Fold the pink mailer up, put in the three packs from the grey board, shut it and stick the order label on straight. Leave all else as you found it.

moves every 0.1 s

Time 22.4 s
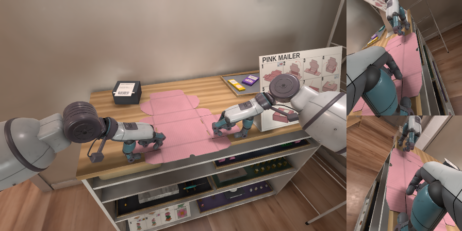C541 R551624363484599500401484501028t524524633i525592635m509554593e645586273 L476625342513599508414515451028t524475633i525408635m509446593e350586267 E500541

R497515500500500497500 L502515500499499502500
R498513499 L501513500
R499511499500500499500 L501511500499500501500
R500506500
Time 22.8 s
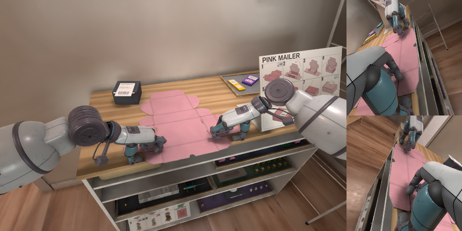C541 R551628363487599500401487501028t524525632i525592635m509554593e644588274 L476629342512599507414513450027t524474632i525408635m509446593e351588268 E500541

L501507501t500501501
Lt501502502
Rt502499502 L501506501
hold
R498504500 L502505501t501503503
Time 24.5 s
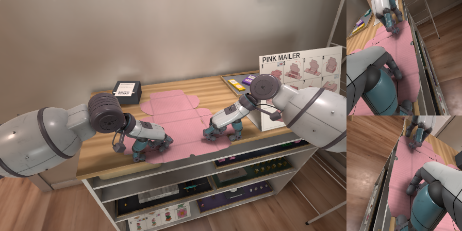C541 R547627362508600500400508500031t524521636i525591633m509554593e640584282 L480628343494600496413493451032t523480636i525408633m509446593e361588282 E500541

R496500499500500481500t500506498i500498502m500500497 L505499501490499517500t501493497i500503501m500500497
R495496499t500508497i500496501m500499496 L505496501t501491497i500505501m500501496
R494491498500501499500 L507491501500499501500
R492485497500501510500m500500496 L509484502505500491500m500500496
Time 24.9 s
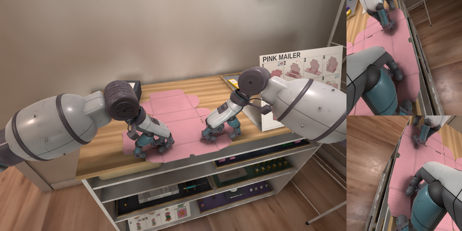C541 R546625362523597500403523500030t523521636i525589634m509554590e637581287 L480626343480597488416476452030t523479636i525412633m509446590e367586290 E500541

R488480496500500516500t502504497i499504501m500501504 L512479502508500486500t502496497i499496502m500499504e488499487
R484481495500500518500t502504498i500500501m500501504 L516480503509499484500t502496498i500500501m500499504
R481485495499500518500t502506498i500497500m500500502 L519484504509499484500t502493498i500503500m500500502
R479491494499500518500m500500497 L521490505508500484500m500500497
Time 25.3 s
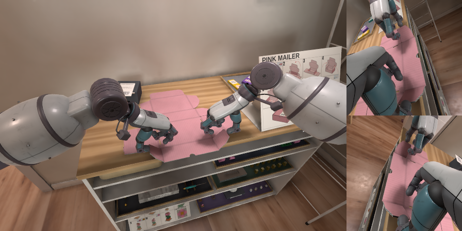C541 R541616361501600501400501500029t522522635i525588634m509554592e640583284 L485617345499600500413500451030t521479636i525413635m509446592e363586286 E500541

R478497494499501518500t502505500 L523496505508500485500
R478504494500501515500t502504499i500498500m500500497 L523504506507499487500t503494498i500502499m500500497
R479510495500501511500t502503501i500497500 L523510506505499491500t502496500i500503500
R483515496500500509500t502502501i501496499m500500498e499513493 L519516505504499493500t502498501i501504499m500500498
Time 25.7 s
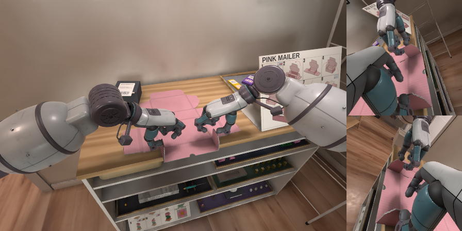C541 R533613359484599501401484500018t523531630i525585634m509554588e639588281 L493613347514599508414516451018t523469630i526416634m509446588e364591284 E500541

R490518498500500508500t501500502i501496499 L511518503504500493500t501500503i501504500
R496516498500500509500t500502500i500497500m500500498 L505516500505500492500m500500498
R498515497500500509500m500501500 L502515498505500492500t500498500i500502500m499500500
R498517497500500507500t500502501i500498501m500500501 L502517498504500494500t500498500i500502500m500500501
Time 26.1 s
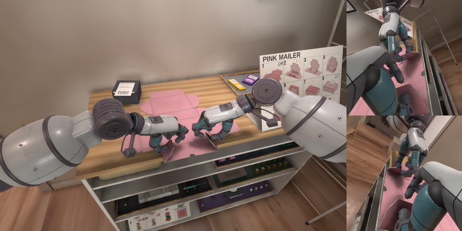C541 R529619357472596500404472500014t524533632i526580634m509554586e640592276 L498620347524596514417528452014t525468632i527420634m509446586e363597278 E500541

R498518498i500498500 L502518500t500498500i500503500
R497517500t500502500i500497500 L503517501t500498500i500503500
R497516499t500502500i500497500 L503516501t500498500
R496513499 L503513501t500500501
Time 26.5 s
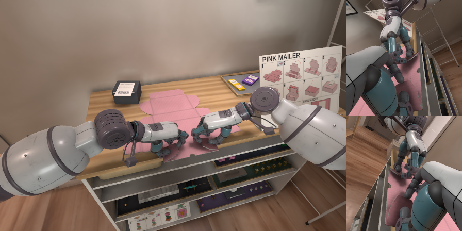C541 R528625356469595500405469500011t524536630i526581636m509554587e639596275 L499625347526595516417531453011t524464630i526419636m509446587e363600276 E500541

R496511500 L504511502
R498499502 L501500502m500500501
R505481504500500500500t501499504i501494497 L495481501499499500500t501501504i501506497e494487504
R510469505500500499500i501495497m500500501 L489470499499499501500i501505498
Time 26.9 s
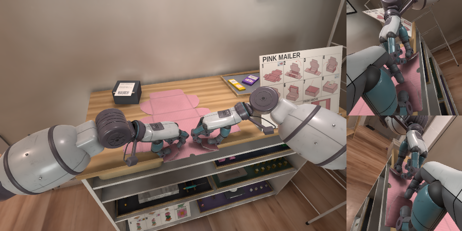C541 R528623356471596500404471500009t524537631i526579636m509554587e639595275 L499624347526596514417529453010t524463631i526421635m509446588e363599276 E500541

R514469505500501498500t500499502i500499499m500500503 L485469498499500502500t500501502i500501500m500500502
R514477503500500498500t500498501i499504501m500500505e506484503 L485478496499500502500t500502501i500496501m500500504
R514481505500500497500i499506501 L486480498499500502500i499495501m500500504
R513483509500500496500t500498500 L486483501498500503500t500502500i500496500m500500503
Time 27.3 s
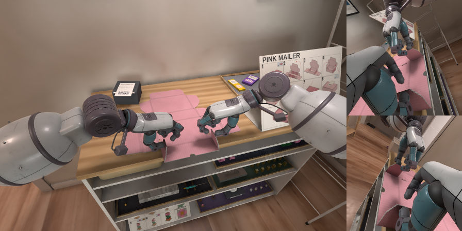C541 R534613358474596501404474500011t524536633i526580635m509554592e642589277 L493614346523596514416527452011t524465633i526420635m509446592e359592277 E500541

R509485513499499495500t500495500i499506500 L486485507497501504500t500505500i499494500
R505488517500498495500t500492501i499508500 L487488513497502505500t500508502i499492500
R502491521500498494500t500490500i499510500 L488490518497502505500t500510502i499490501
R500496523500498494500t499489506i498510506 L490495520497502505500t498511506i497489506
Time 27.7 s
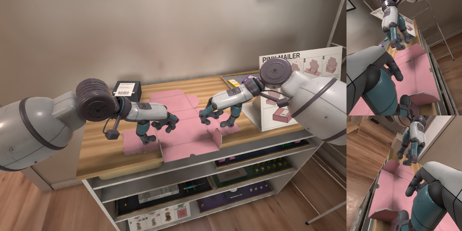C541 R537608364480598500402480499023t524528634i525589635m509554592e639585283 L487609350517598510414520453023t524473634i525411636m509446593e359587280 E500541

R497499523500498494500t497489512i497510512 L491499521497502506500t497511511i497489511
R496504522500498494500t497491513i498505510 L492504521497502506500t497508512i498495510
R496507521501498494500t496496508i499503506 L493508520497502505500t496504507i499497506
R496511520501498494500i499502503 L494511519498502504500t498500502i499498503
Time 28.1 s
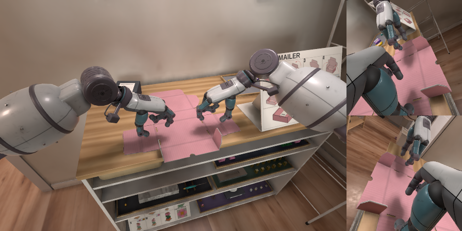C541 R536609373488599499401488496040t521516647i522598647m509554592e631584291 L484610358510599505412511455040t521484647i522401647m509446593e362585286 E500541

R495514518501498495500t499501500 L495514518498502504500t499499500
R495515517500498495500 L496515517498502504500t501500500
R495516515500498496500t502498500e487498513 L497516515498502504500t502502501
R497516512501499497500 L497516512499502503500
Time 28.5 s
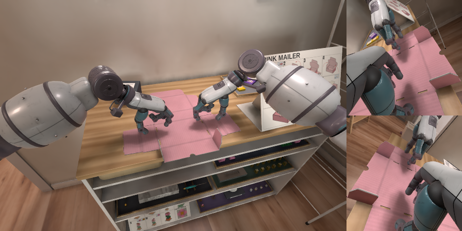C541 R535614379494600499400494493040t520517647i521601649m509554592e625584298 L482615364506600502410506457040t520483647i521399649m509446593e366585289 E500541

R498515507501499498500 L498515507500501502500
R499514503 L500514503
R500514500 L500514501
R500512499 L500512500
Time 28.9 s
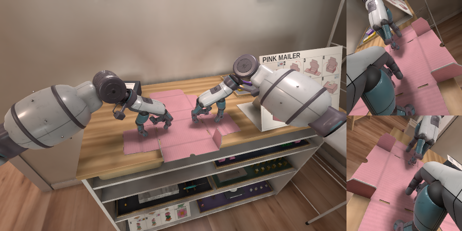C541 R534621382496600500400496492042t521515647i521601649m509554592e623585298 L481621367503600501409504458042t522485648i521399649m509446593e367587290 E500541

hold
hold
R500500500
L500500500
L500501500
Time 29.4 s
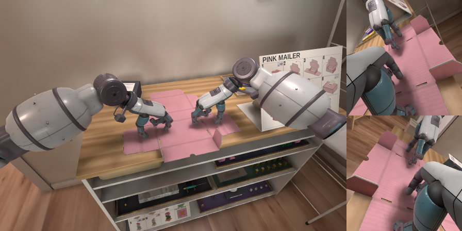C541 R534622382496600500400496492042t522515647i521601649m509554592e623586298 L481623367503600502409504458042t522485648i521399649m509446593e367588289 E500541

R500503500500500498500 L500504501499500502500
R499506500500500497500 L501507500498500504500
R499509500 L501509500
R499510500 L499510501
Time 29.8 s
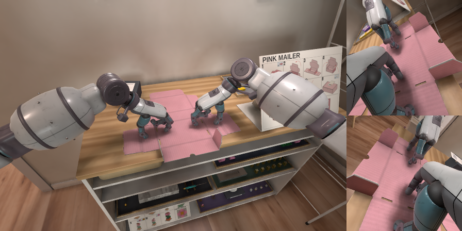C541 R534624382499600500400499492042t522515647i521601649m509554592e623586299 L481624367500600500409500458042t521485648i521399649m509446593e368588291 E500541

R498510496500503500500 L496510503500504500500
R495510493500507500500 L493510506500507500500i500501500e499498501
R493510491499509500500 L490510509499509500500
R492509490499509501500t504501500 L488510511499509500500
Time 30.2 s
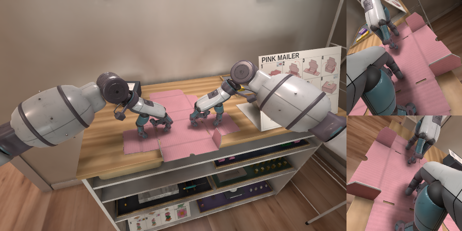C541 R532624381500600501400500500041t518515647i522599648m509554592e624586297 L480624369500600500406500465041t525483647i521397648m509446593e368586292 E500541

R491509490499509501500t505501501i500503501 L486510511499510500500t496502500i500503500
R489509490499509501500 L485510510500510500500t495503501i500503501
R487509489498509501500t506500501 L483510509500509500500t494503501i500504501
R484510488498509501500i500503500e505503493 L481510509500509500500t495504501
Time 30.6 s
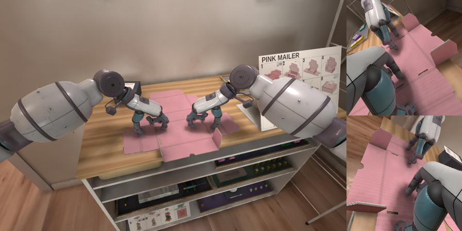C541 R529623378500600502401500510041t518515648i522600649m509554592e627587294 L476624371500600500403500476040t524482647i521397649m509446593e368586293 E500541

R481510488499510501500i500503500 L478510508499509500500i501505500
R478510489499509501500 L477510508499509501500
R477510489499509501500t506500500 L477510507499509501500t499505500i501505500
R478508490499508502500 L478508506500508501500
